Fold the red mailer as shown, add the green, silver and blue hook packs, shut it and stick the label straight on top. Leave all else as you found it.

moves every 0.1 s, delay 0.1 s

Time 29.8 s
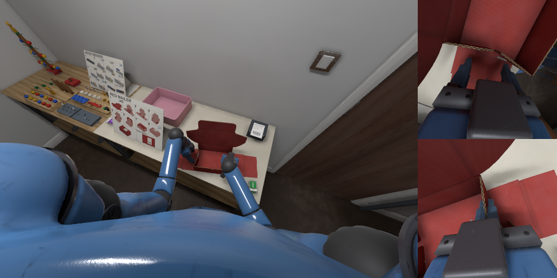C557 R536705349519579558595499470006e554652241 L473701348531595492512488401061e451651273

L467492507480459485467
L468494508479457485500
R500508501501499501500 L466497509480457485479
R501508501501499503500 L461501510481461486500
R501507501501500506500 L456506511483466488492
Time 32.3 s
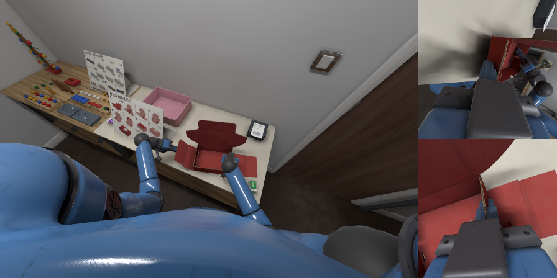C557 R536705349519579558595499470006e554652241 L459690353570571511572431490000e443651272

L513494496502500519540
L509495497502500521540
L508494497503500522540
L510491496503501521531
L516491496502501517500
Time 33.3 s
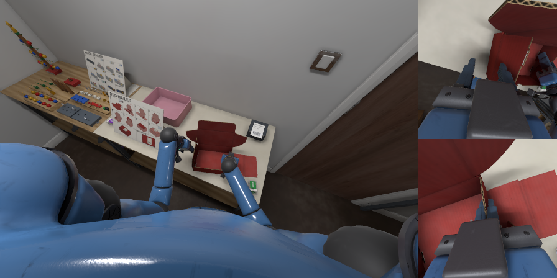C557 R536705349519579558596499471006e554652241 L470683349523596518597479486054e450652263

hold
L504501502502500501500
L508501503504499502500
L514502503506499504500
L519503503507499506500
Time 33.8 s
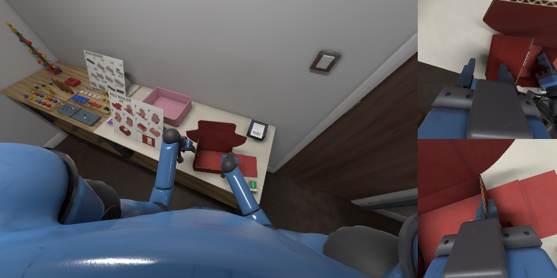C557 R536705349519579558596499471006e554652241 L473683349520595522598482486053e450652262

L520507504508499506500
L519510505510499506500
L517514505510499506500
L513518506509500506496
L506524507506500504500
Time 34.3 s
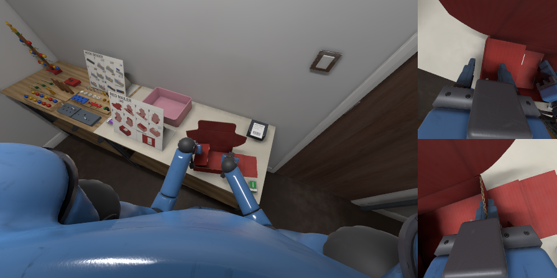C557 R536705349519579558595499470006e554652241 L482688350508592539599497486054e449652257

L501529509502499501494
L500532509
L500532508500500500500
L499526506
L500519504
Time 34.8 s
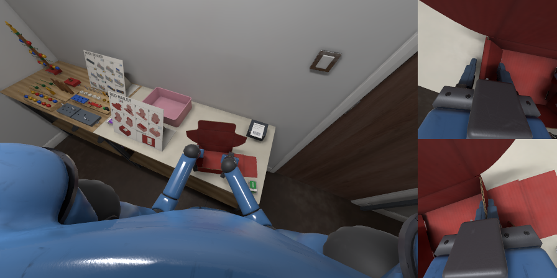C557 R536705349519579558595499470006e554652241 L484704354506591542599500486048e449652256

L500510503
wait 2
L499501501500500500460
L499501501500500500460
L500501501500500500460
hold
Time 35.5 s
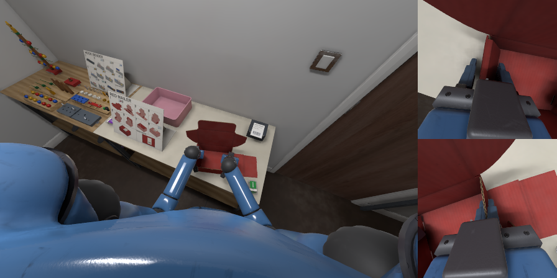C557 R536705349519579558595499470006e554652241 L484706354506590542599500486048e449652256

L499501501500500500460
L499501502500500501467
L499501501
L498501502500500505500
L496501502500500508500
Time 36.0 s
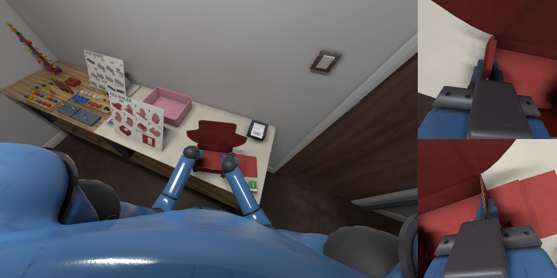C557 R537705349519579558595499470007e554652241 L483706355507590542599499486017e449652256

L495500502501500509500
L495500502501500509500
L495500502
L496501502500499505500
hold
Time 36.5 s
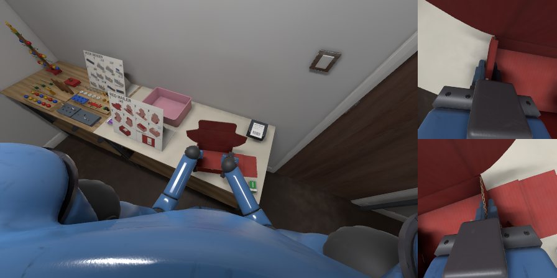C557 R536705349518579558595500470007e554652241 L481705355500590543599507486014e449652257

L497502502
L499502502499500500500
L500502502499500497500
hold
hold
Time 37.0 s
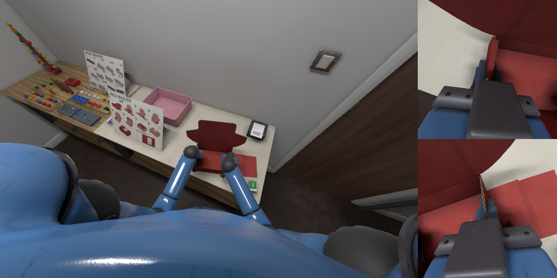C557 R536705349519579558595500470006e554652241 L481706355504590543599502486013e449652256

L498501501500499501500
hold
hold
L499506502500500502507
L499511502
R501508500 L499515502
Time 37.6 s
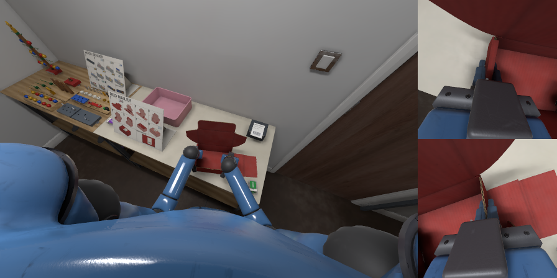C557 R536705350519579558595499470006e554652242 L481706355505590543599502486013e449652256

L499521502
L498523502
L499521501499500502507
L499521502
L499520503501500501510
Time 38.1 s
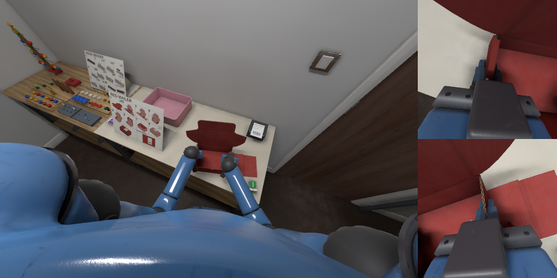C557 R536706350519579558596499470006e554652243 L481708356504591541599502486015e449652258

L499519503502500501503
L499518503502500501497
hold
hold
L500518504
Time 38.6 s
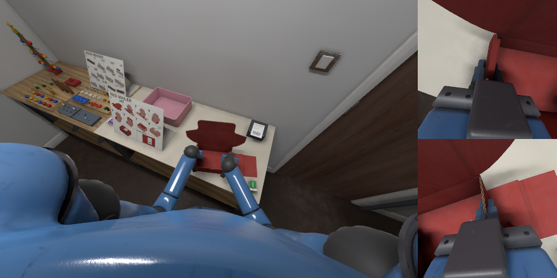C557 R536705350518579558596499471006e554652243 L481709355503592540599503486021e450652259

L500518504503500500497
hold
hold
hold
L500517504503500501505
L500512504
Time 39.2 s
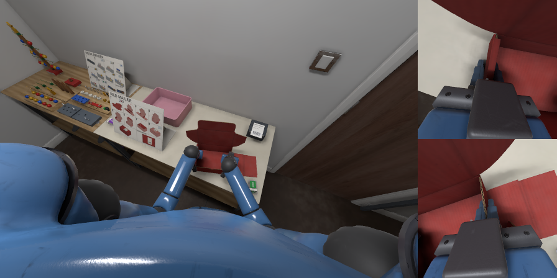C557 R536705350518579558596499471006e554652243 L481709355503592540599502486019e450652259

L500506504503500500511
L500500504
L500495504
L501496503
hold
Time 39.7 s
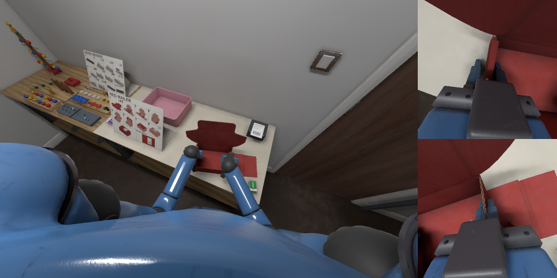C557 R536705349518579558596499471006e554652241 L481707355503591541599503486030e449652257

hold
hold
L499503501500500498470
R501508500501501501517 L499504501500499497500
L499503501500499498500
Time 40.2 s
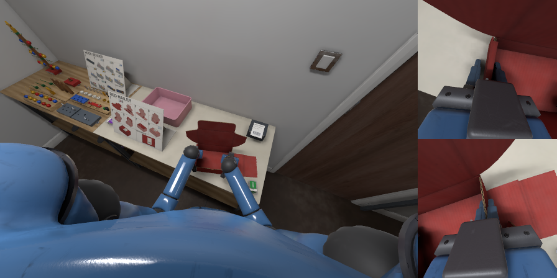C557 R536705349518579558596499471006e554652241 L481707355504591542599502486030e449652256

L500501501500500499500
hold
L499501501
hold
R500505498
R500499495
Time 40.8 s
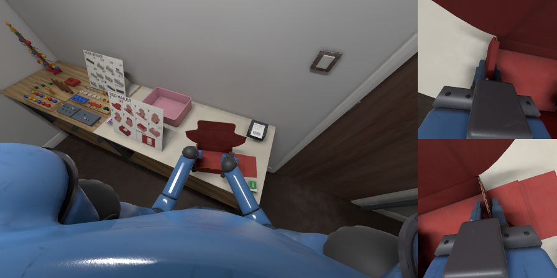C557 R536706349518580558596499471023e554652241 L481707354506591542599500487013e449652255

R498491491
R496479487
R496469485501500500500
R495467484
R496469486500498499513 L501501500
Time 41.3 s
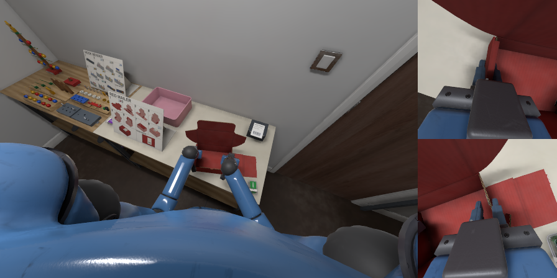C557 R534695343518579559596500470023e556652235 L481707355506591542599500487013e449652255

R503481491496484497500 L505501499
R511493496492470495525 L510501499
R516498498491464494500 L514502499
R516498498491463494529 L514501498
R516498498490462494500 L510503499
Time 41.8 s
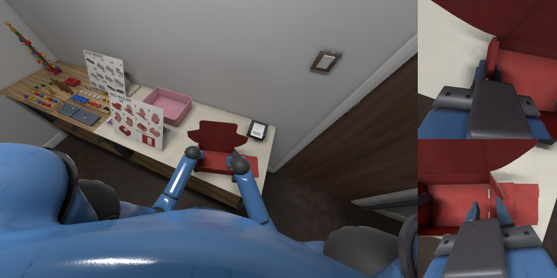C557 R538688339501584555599493509046e557652231 L484707354505591542599500487013e449652256

R516497497490460493513 L504504500
R517498496490459493500 L501505500
R518498495489458493512
R520499495489459493500
R521501496490459493507
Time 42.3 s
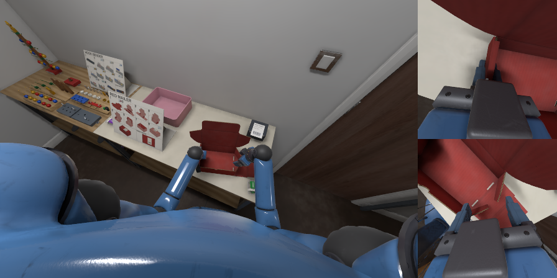C557 R548686336478594525557492582085e556652247 L487707354505591542599500487013e450652257

R519512498492466495500
R516528500495476499500
R505537502497487501500
R489536505499495501500
R473526507
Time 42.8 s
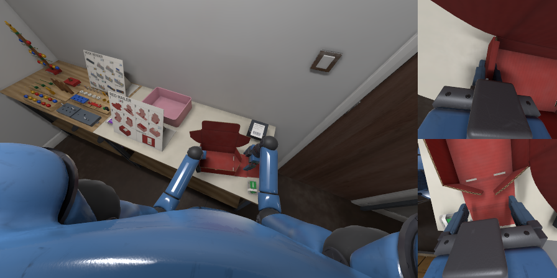C557 R554699336475597503513501599092e558650256 L487707354505591542599500487013e450652257

R461513507500500499500
R459506506500501497500
R463504505500501495500
R466504505500500495500
R467504505499500495500
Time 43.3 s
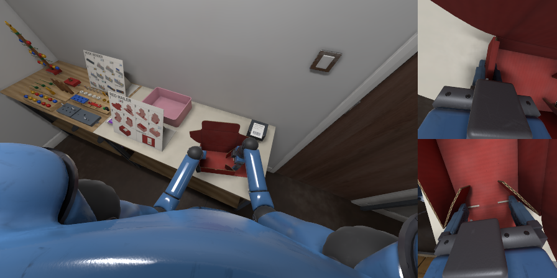C557 R537705339479598503514500599092e554650258 L487707354505591542599500487013e450652257

R476502503499500496500
R490500502
hold
hold
hold
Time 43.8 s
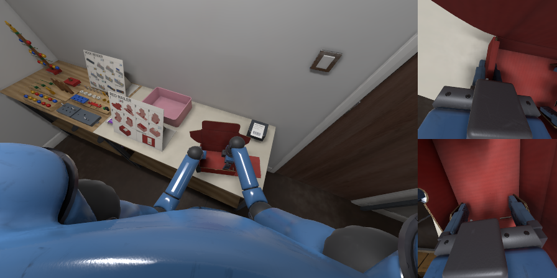C557 R527706340485599502513500599092e551649261 L487707354505591542599500487013e450652257

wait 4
R501501501
hold
hold
R502500500
R510498499500502502497
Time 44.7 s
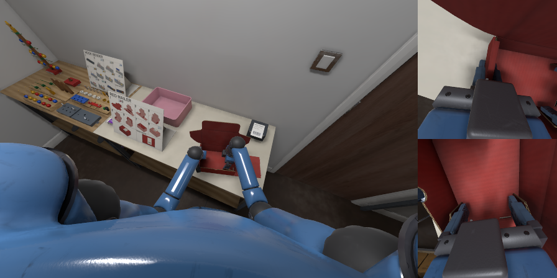C557 R527706340485599502513500599092e551649261 L487707354505591542599500487013e450652257

R521496498499505504490
R534493496497508506490
R544491496496512508490
R546490495493520511500
R544490495490529515461
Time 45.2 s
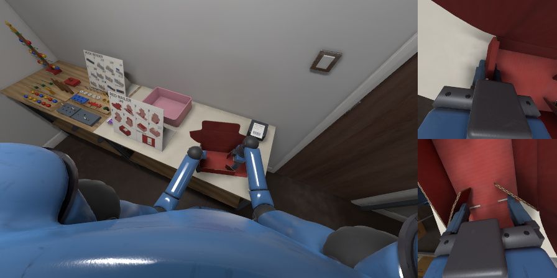C557 R542703339476597501526505596082e555650258 L487707354505591542599500487013e450652257

R538491497487537518500
R532492498485542519460
R532493499485543519460
R534496499485542519462 L500505500500500499500
R540501499486538518500 L500505500500500497500
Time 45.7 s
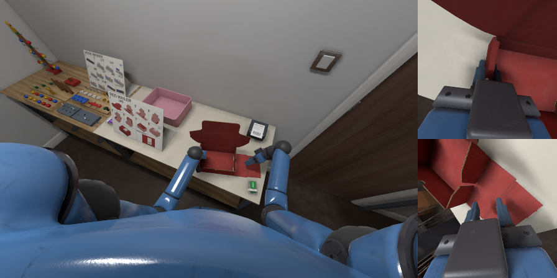C557 R562698336446584508574542553032e564650258 L487707354505591542599500487013e450652257

R545505498488533516482 L500505500499500494500
R548509498490528513500 L499505500499500493500
R545511498492523510500 L499505500499500493500
R527507499495513505500 L499505500499500493500
R508503500498504501500 L499505500499500493500
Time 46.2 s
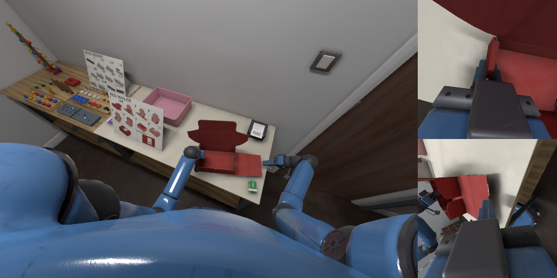C557 R587700335434569529571570494000e573648259 L486707354514590541599491487013e449652256

L499505500499500493500
R497500501 L499504500499500493500
R490500502
R481501503
R477500503
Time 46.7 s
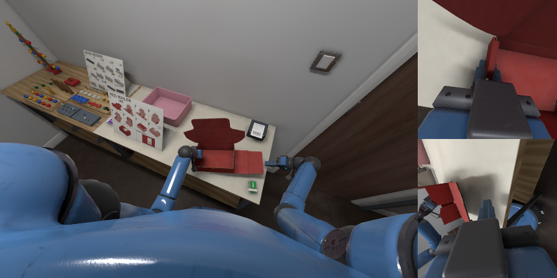C557 R587701335434569530570571490000e573648258 L486707354524589539597480487013e449652255

R478499503
R482493503 L501505500500499502500
R486486502 L501505500501499505500
R487483502 L501505500501500506500
R486484503 L501505500501500506500
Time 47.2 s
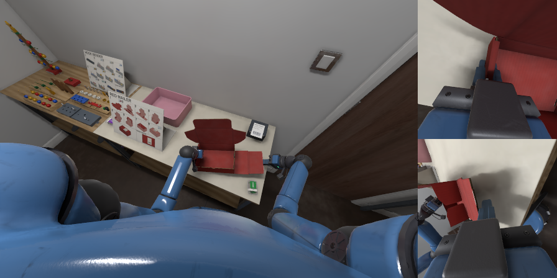C557 R577698336435569530570571490000e568650255 L486707354520589540598484487013e449652255

R483487503 L501505500501500507500
R480489503 L501505500501500507500
R479491503 L501505500501500506500
R479494503500500499540 L501505500501500506500
R481493502499500493540
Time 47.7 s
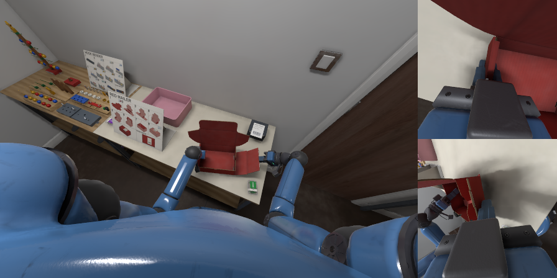C557 R567691338435569530570570490000e564651252 L487707354509591541599496487013e449652257

R483492501498500486540 L500505500500500501500
R487494499497500482540
R490495499497500479540
R491493498497500478527
R489490499497500479500
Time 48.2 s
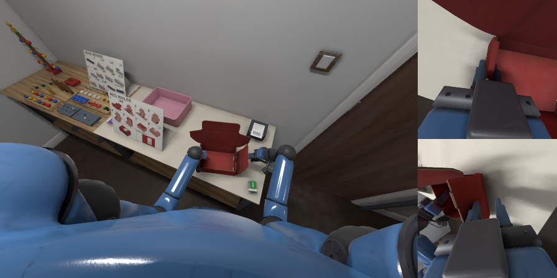C557 R558687338460588527589544487049e558652247 L487707354506591542599500486013e450652257

R484490500498500483500
R480492501498499487500
R487496501499499493500
hold
R500500501
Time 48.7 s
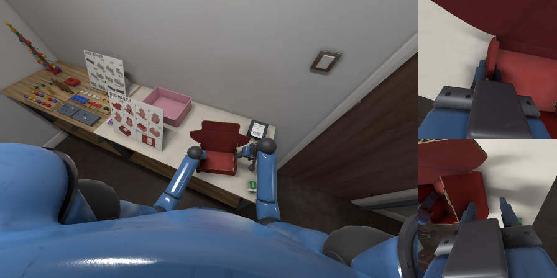C557 R551683337483596524597520487054e556652248 L487707354506591542599500486013e450652257

hold
hold
hold
R499501501
hold
R499500501
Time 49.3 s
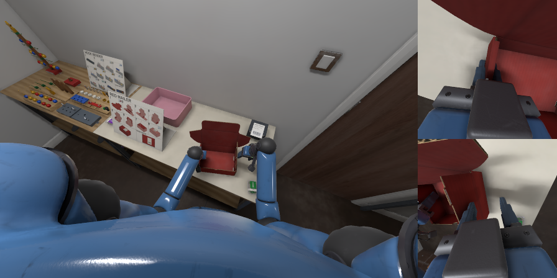C557 R551683337483596524597521487054e556652248 L487707354506591542599500486013e450652257

hold
hold
hold
R497500502501501498500
R492500504503501496500
R487501506505501495500
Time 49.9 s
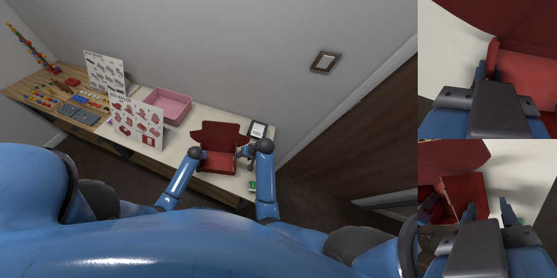C557 R550683338485596525597519486054e556652248 L487707354506591542599500487013e449652257

R482503507506501493500
R481507508507501492500
R482510509507501492500
R485514509508501491500
R488518508508500491495
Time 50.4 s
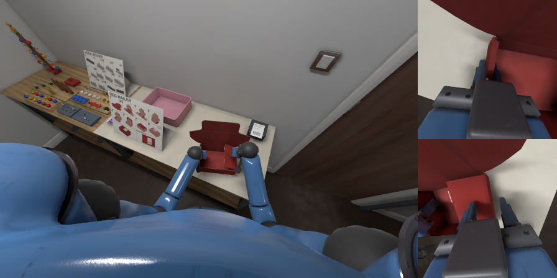C557 R541686342500593536599506486054e554652245 L487707354505591542599500487013e450652258

R495524507505500495500
R501529508502500499494
R503531508500500500500
R502530507
R501525505
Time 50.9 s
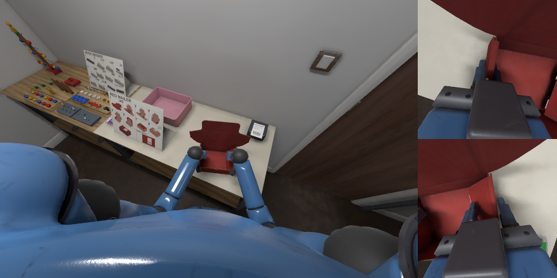C557 R539701346506591542599500487048e554652244 L487707354505591542599500487013e450652257

R501518503
R501510502
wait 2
R500500500500500500460
R500500500500500500460
R501500501500500500460
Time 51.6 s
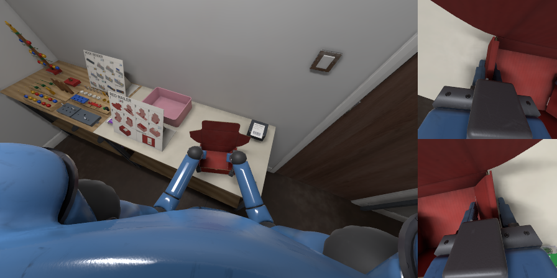C557 R539706347506591542599500487048e554652244 L487707354505591542599500487013e450652257

hold
hold
R499500501500500500490
R498501501500500499490
R500501500499500495490
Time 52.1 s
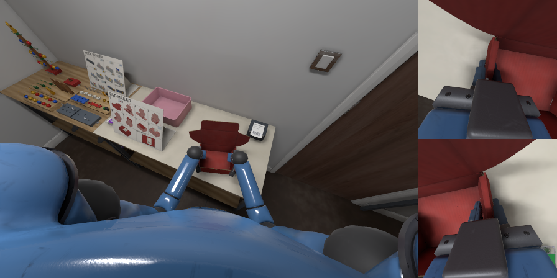C557 R540706347504591542599502487026e554652244 L486707354505591542599500487013e449652258

R503500500499500492490
R506499500499501491490
R508500500499501491490
R506502500498501493490
R503502501499501495490
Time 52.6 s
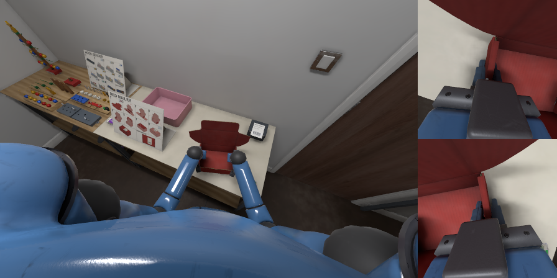C557 R543705346512590541599493487019e554652244 L487707354506591542599500487013e450652258

R501501501499500496490
R499501501499500498492
R498502501500501501492
R497502501500501504492
R498501501500501502493
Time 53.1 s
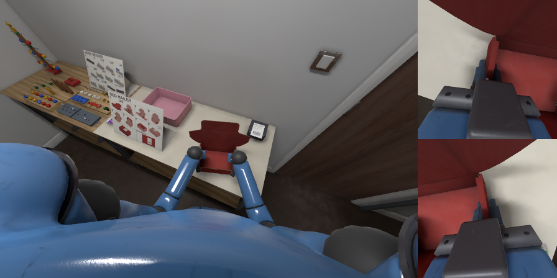C557 R542706346509591542599496487014e554652244 L486707354505591542599500487013e450652257

R499501501500501499493
R499501501500501498493
R499501501500501498493
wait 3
R500506501500501498507
R500511501
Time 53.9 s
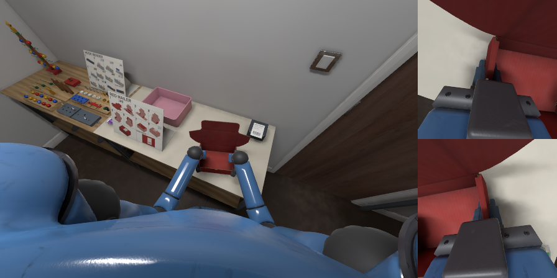C557 R542706346507591542599499487013e554652244 L487707354505591542599500487013e450652258

R500516501
R501521501
R501523500
R501521501499501498507
hold
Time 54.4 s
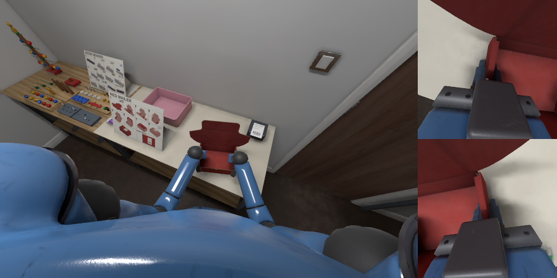C557 R543708347507591541599498487015e554652245 L487708355505591542599500487013e450652259

R501519502501501498510
R501519502502501498504
hold
hold
hold
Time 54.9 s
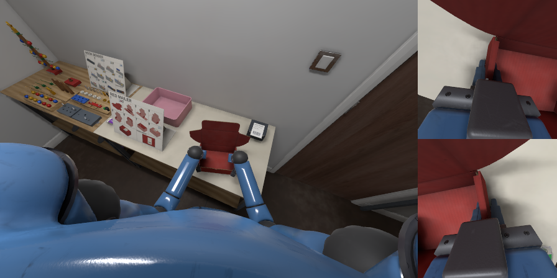C557 R543709347507592539599498487018e554652246 L487707355505591542599500487013e450652259

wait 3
R501517503503501498506
R501512503
R501506503503501498512
R501500503
R500495503
R500495503
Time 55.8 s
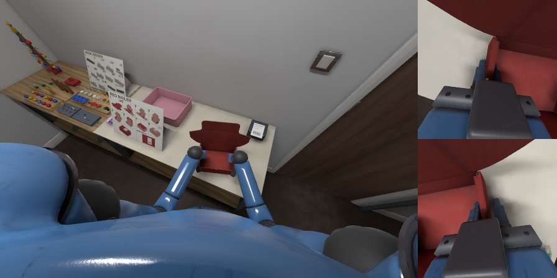C557 R543707346508592539599497487030e554652244 L487707354505591542599500487013e450652257

hold
hold
hold
hold
hold
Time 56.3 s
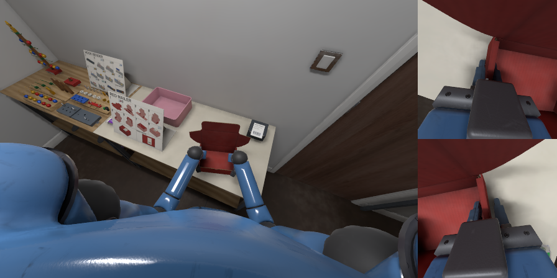C557 R543706346509591541599496486030e554652244 L487707354505591542599500487013e450652257

hold
R501501500
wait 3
R498482493500499501500 L500503500500500501510
R496464486500499502500 L499501500500500502517
R496458483500499502500 L497499501500500502500
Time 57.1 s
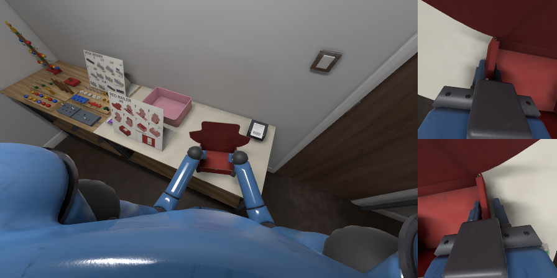C557 R543703345508591541599497487030e554652242 L487707354505591542599501487013e450652257

R498458483500502502517 L497495500
R504463481497512503500 L497480493
R512470477494524504540 L498464485500500500500
R518481471492535505540 L498458481500500499500
R522491466491542506540 L496460480499500498500
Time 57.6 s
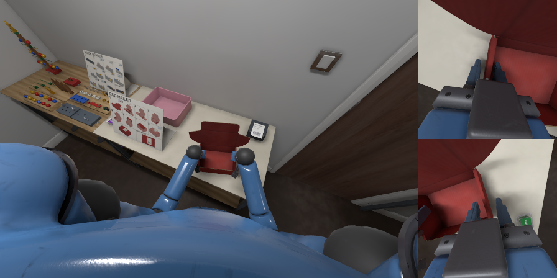C557 R544682334510593536595502469046e555652238 L485698351504591542599502487030e448652254

R523495463492545508527 L485469476494500499500
R523497463495546510518 L474478472489501501500
R523499463498547513500 L469483470487502502500
R523502463500546514500 L468483469488501502500
R520516466497540512500 L469483469489501502500
